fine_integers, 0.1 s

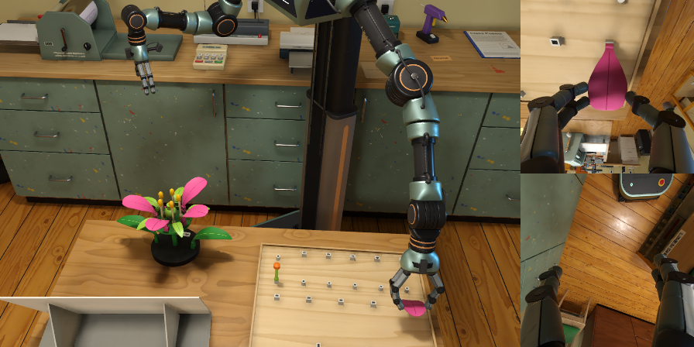R 481 -329 244, 0 0 -100, 0 100 0, 126, tips 0 -75 146, 12 74 147, -12 74 147. L 138 787 91, 18 31 -93, -86 52 0, 51, tips 0 34 146, 12 -34 146, -12 -33 146. Base. Camera 822 1311 1111, -35 -70 -62, -90 44 0
48055,-32915,24363,2,-31397,5,12610,0,-7489,14558,1151,7363,14674,-1152,7363,14674,13810,78727,9149,-13834,24474,2605,5086,0,3434,14559,1151,-3428,14649,-1151,-3296,14627,0,0,0

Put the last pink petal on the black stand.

48041,-32918,24365,2,-31389,7,12610,0,-7487,14559,1151,7360,14675,-1152,7360,14675,13811,78752,9581,-13833,24471,2599,3630,0,2790,14476,1151,-2853,14580,-1151,-2920,14567,1,8,-2
